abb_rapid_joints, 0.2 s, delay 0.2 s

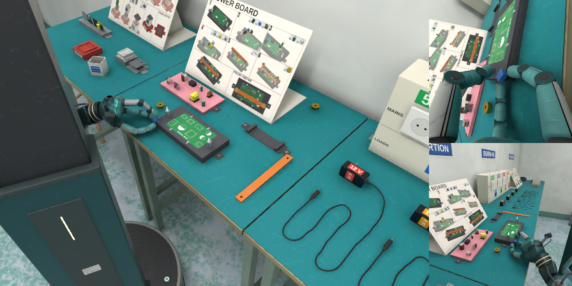R joints 22 -10 61 -109 -105 -53, 134 -281 32, -35 -90 -27, 9 25 -96, 26, tips 0 -21 152, 18 11 152, -19 11 152. Torso joints 778. Base. Camera -715 -174 754, 66 -24 -71, -36 -93 -2
MoveAbsJ [21.6,-10.4,61.0,-109.3,-104.9,-53.4], vmax, fine, tool0;
g_MoveTo 26.2;
Set_thumb [0.0,-21.4,152.3];
Set_index [18.5,10.7,152.2];
Set_middle [-18.7,10.8,152.0];
Set_torso [777.8];
Set_base [0.0,0.0,0.0];

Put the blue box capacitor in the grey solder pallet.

MoveAbsJ [21.4,-9.9,59.5,-108.8,-105.3,-52.5], vmax, fine, tool0;
g_MoveTo 23.1;
Set_thumb [0.0,-18.4,152.3];
Set_index [16.5,9.7,152.2];
Set_middle [-16.7,9.8,152.0];
Set_base [-0.3,0.0,0.0];
